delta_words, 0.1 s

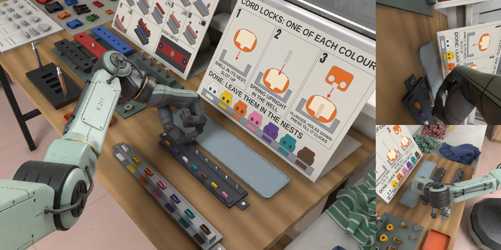R 10 680 648, 43 70 -57, 77 5 64, 0, tips 23 47 129, 25 63 131, 8 53 76, -14 52 68. Base. Camera 713, -1 70 72, 100 1 0

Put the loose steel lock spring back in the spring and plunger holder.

R left 7 down 4 near 1 tipnear 6 ccw 1 tipright 4 open 1t501506497i501494496m500500500r500500500 B500500500
